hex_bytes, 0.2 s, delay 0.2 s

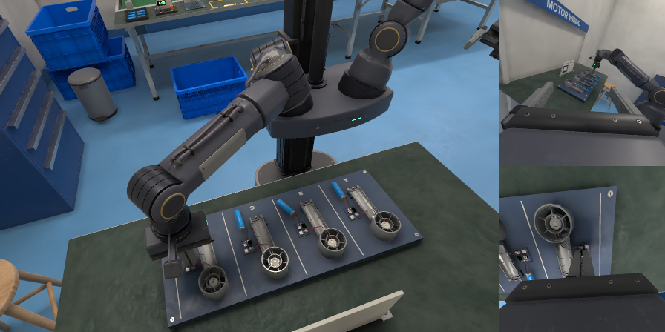R -159 549 263, 0 100 1, -95 0 -30, 2. L 551 329 633, -75 7 -65, -65 -21 73, 110. Base. Camera 575, -4 72 69, 100 6 0

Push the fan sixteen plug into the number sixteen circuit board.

7D07FE7467FD9B07FEA23800800800800800800000800800800
